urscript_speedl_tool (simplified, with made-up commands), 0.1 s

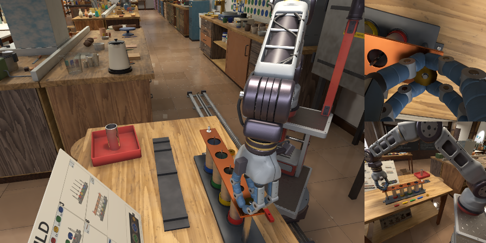R 147 424 387, 0 100 0, 43 0 -90, 0, tips 19 -5 145, 18 5 146, -18 7 146, -18 -7 146. Base. Camera 572, -1 48 88, 100 2 0

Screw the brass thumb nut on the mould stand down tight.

speedl(in_tool([0.000, 0.000, 0.000, 0.00, -0.01, 2.19]), a=5)
rq_move(255)
set_thumb([0.000, 0.000, 0.000])
set_index([0.000, 0.000, 0.000])
set_middle([0.000, 0.000, 0.000])
set_ring([0.000, 0.000, 0.000])
set_base([0.000, 0.000, 0.00])
